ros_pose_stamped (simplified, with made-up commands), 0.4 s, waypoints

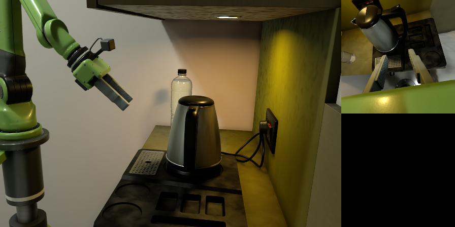R 340 -171 230, 73 -4 -69, -8 -100 -3, 50. Camera 401 -932 411, 6 96 -26, 100 -5 2
pose: {position: {x: 0.3403, y: -0.1706, z: 0.2302}, orientation: {x: 0.918, y: -0.041, z: 0.395, w: 0.002}}
gripper: {position: 0.0501}

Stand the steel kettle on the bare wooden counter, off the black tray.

pose: {position: {x: 0.4524, y: -0.2108, z: 0.1834}, orientation: {x: 0.894, y: -0.093, z: 0.436, w: 0.045}}
gripper: {position: 0.0500}
